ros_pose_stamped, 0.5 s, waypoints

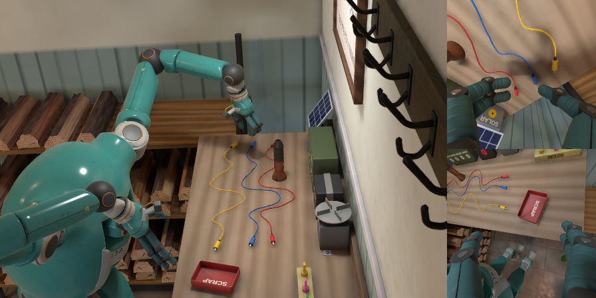R 361 -122 174, 36 46 -81, 47 -84 -26, 126, tips 0 -75 146, 12 74 147, -12 74 147. L 356 550 103, 10 17 -98, -86 51 0, 40, tips 0 34 133, 12 -23 131, -12 -23 131. Base. Camera 976 -1133 1141, -33 78 -52, 93 35 -8
right_pose: {position: {x: 0.3610, y: -0.1216, z: 0.1735}, orientation: {x: -0.930, y: -0.203, z: -0.237, w: 0.193}}
right_gripper: {position: 0.1261}
right_thumb: {thumb_x: 0.0000, thumb_y: -0.0749, thumb_z: 0.1456}
right_index: {index_x: 0.0115, index_y: 0.0736, index_z: 0.1467}
right_middle: {middle_x: -0.0115, middle_y: 0.0736, middle_z: 0.1467}
left_pose: {position: {x: 0.3560, y: 0.5501, z: 0.1027}, orientation: {x: -0.492, y: 0.865, z: 0.047, w: 0.085}}
left_gripper: {position: 0.0403}
left_thumb: {thumb_x: 0.0000, thumb_y: 0.0340, thumb_z: 0.1331}
left_index: {index_x: 0.0115, index_y: -0.0234, index_z: 0.1306}
left_middle: {middle_x: -0.0115, middle_y: -0.0234, middle_z: 0.1306}
base: {forward: 0.0000, left: 0.0000, turn_left: 0.000}

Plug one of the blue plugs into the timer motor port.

right_pose: {position: {x: 0.3609, y: -0.1216, z: 0.1733}, orientation: {x: -0.930, y: -0.203, z: -0.236, w: 0.193}}
left_pose: {position: {x: 0.3460, y: 0.6094, z: 0.0325}, orientation: {x: -0.654, y: 0.756, z: 0.020, w: 0.023}}
left_gripper: {position: 0.0282}
left_thumb: {thumb_x: 0.0000, thumb_y: 0.0235, thumb_z: 0.1293}
left_index: {index_x: 0.0115, index_y: -0.0223, index_z: 0.1311}
left_middle: {middle_x: -0.0115, middle_y: -0.0223, middle_z: 0.1311}
base: {forward: -0.0001, left: 0.0002, turn_left: 0.000}
